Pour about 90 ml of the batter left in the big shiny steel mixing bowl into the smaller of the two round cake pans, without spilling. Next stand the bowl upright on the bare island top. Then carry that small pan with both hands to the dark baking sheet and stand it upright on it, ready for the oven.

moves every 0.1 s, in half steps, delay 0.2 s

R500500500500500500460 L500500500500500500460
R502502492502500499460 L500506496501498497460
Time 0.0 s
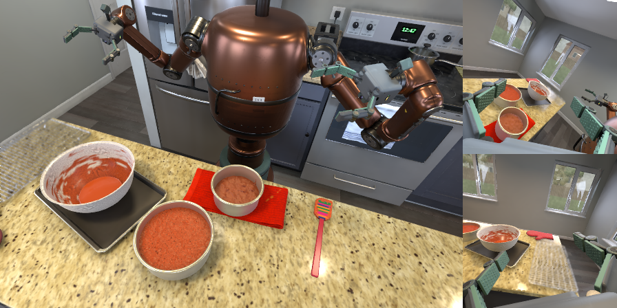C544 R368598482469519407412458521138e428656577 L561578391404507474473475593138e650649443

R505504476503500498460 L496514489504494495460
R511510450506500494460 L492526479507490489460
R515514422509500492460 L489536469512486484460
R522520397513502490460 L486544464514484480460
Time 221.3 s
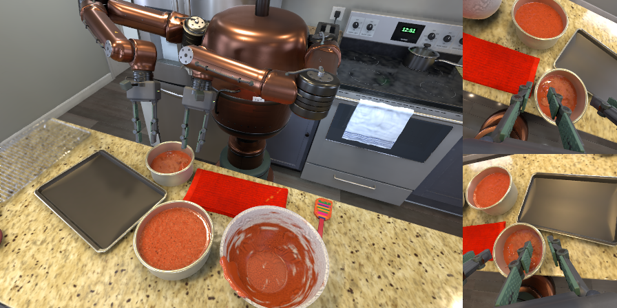C544 R433641415500586450401505509035e375568512 L472641409484587452403495523034e554579390

R502570483 L498570485
R502562487 L498562489
R500550493 L499550491
R502534496 L500536496
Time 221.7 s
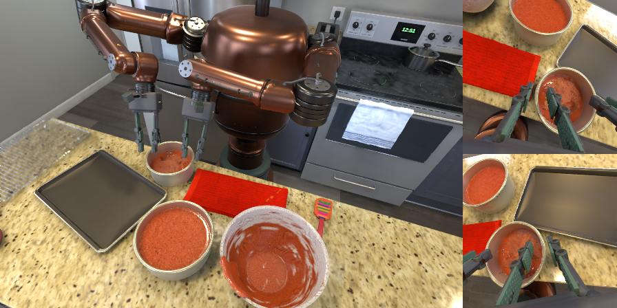C544 R433651412500586450401505509035e375573506 L471652406484587452403495523034e554586390

hold
R502508499
hold
R500500500500500500466 L501500502500500500466
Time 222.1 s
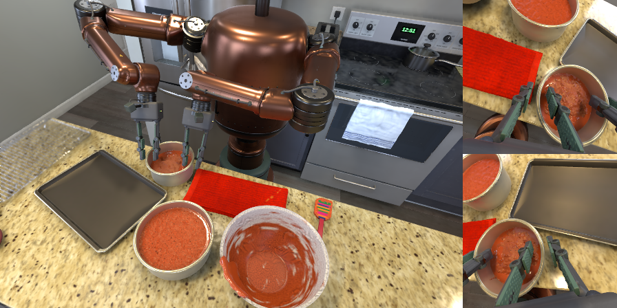C544 R433657412500586450401506509035e374576505 L471657405484587452403495523034e554589390

hold
hold
hold
hold
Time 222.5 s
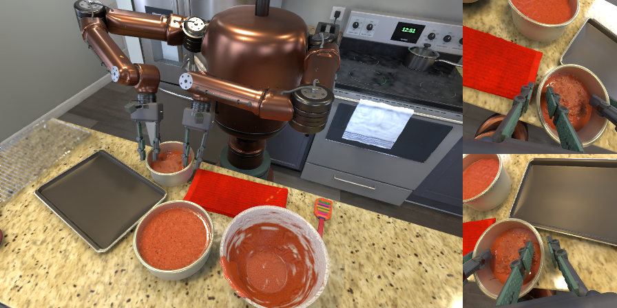C544 R433657411500586450401506509027e374576504 L471658405484587452403495523023e554589390

hold
hold
hold
hold
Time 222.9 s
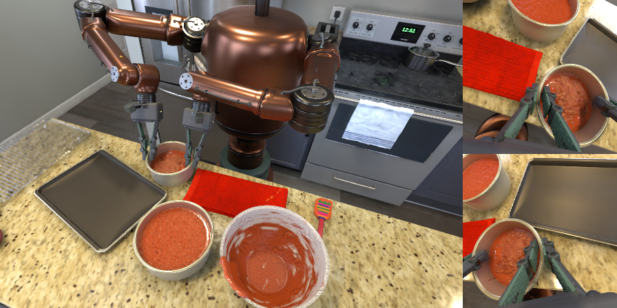C544 R433657412500586450401506509013e374576505 L471658405484587452403495523013e554589390

hold
R503486501 L500486500
R500470500 L499470498
R494446497 L492446493
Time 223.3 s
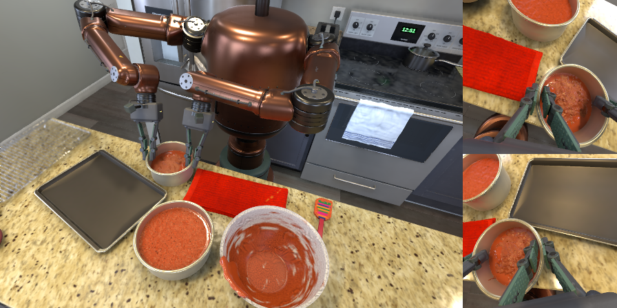C544 R433657412501586450401506508012e374576505 L471658405484587452403495523012e554589390

R482430492500502500500 L480430489500502500500
R455438478500506500500 L452438472500504500500
R429458465500510500500 L425456453500508500500
R407478454498512501500 L402478441498510501500
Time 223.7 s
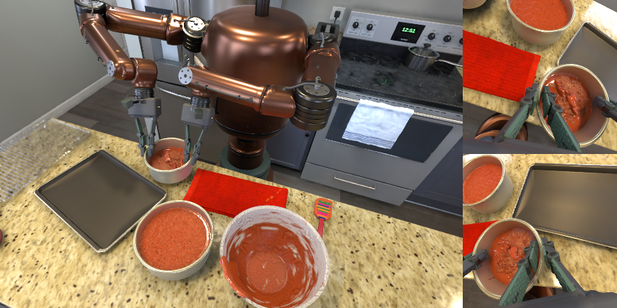C544 R432651411501586450401506508012e375573507 L470652405483587453403495524012e554585390

R398490450498514501500 L393490435498510501500
R397494449499514503500e500498500 L390494434498510501500
R397496449499514503500e500498493 L390494434497512499500
R397496449499514503500 L390496434497512499500
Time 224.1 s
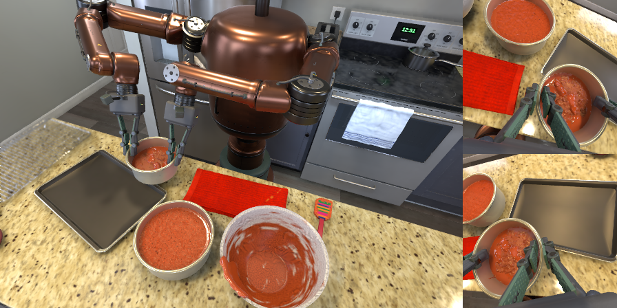C544 R418646405499587450401507513012e375571510 L456647396481587454405495529012e549583392

R397496449499514503500 L390496434497512499500
R398496450499514503500 L390496434497510502500
R400498451499514503500 L391496436497510502500
R407504454499514503500 L402502441497510502500
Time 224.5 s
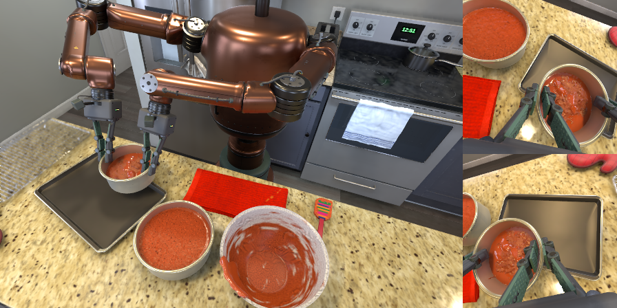C544 R399646395495587450402507521012e375572508 L436646384478587456407495537012e535585398

R420510461501512502500 L413510449497508502500
R445522472 L439520466
R468526484 L464524482
R490522494 L487518494497500499500
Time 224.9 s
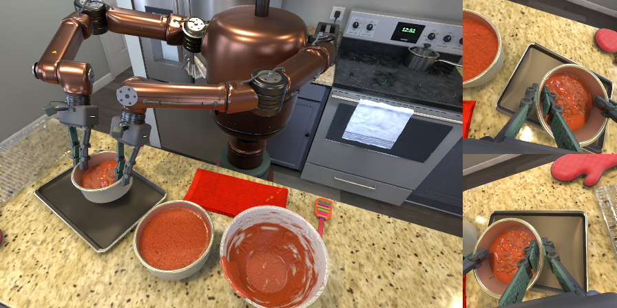C544 R383647388492586450404507527012e374575504 L420648374475587458410494542012e523587407

hold
hold
hold
hold
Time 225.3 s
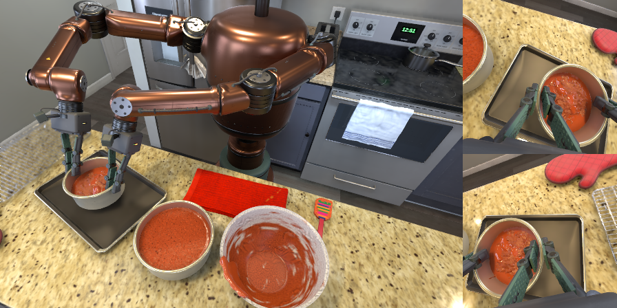C544 R380651386491586450404507528012e374577504 L417651372474587457410494543012e521589409

hold
hold
hold
hold
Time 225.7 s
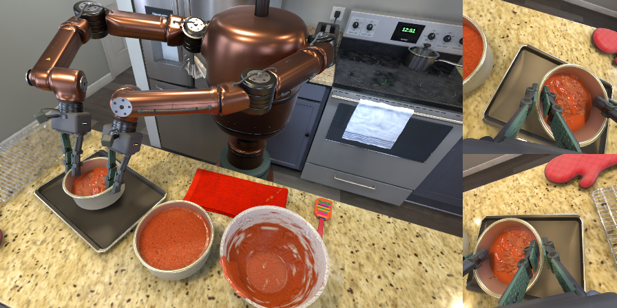C544 R380651386491586450404507528012e374577504 L417651372474587457410494543012e521589409

hold
R504506502 L502502503
R504512502 L502510503
R504520502 L502518503
